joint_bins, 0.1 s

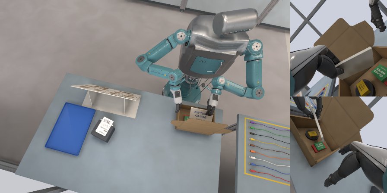R joints 59 50 -42 126 55 -89 38, 473 -199 1013, 0 0 -100, 94 34 0, 96, tips 16 -12 123, 21 104 125, 4 107 125. L joints 65 21 -77 124 -9 -94 74, 512 16 1018, 59 -6 -81, -80 9 -59, 2, tips 12 -33 123, 18 -50 124, 2 -50 125. Torso joints 301. Base. Camera 911 -371 2056, -39 -4 -92, -16 99 3

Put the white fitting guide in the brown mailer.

128 128 128 128 128 128 128 255 128 128 128 128 128 128 128 128 128 123 129 120 120 114 136 137 0 128 128 128 128 128 128 128 128 128 128 128 128 128
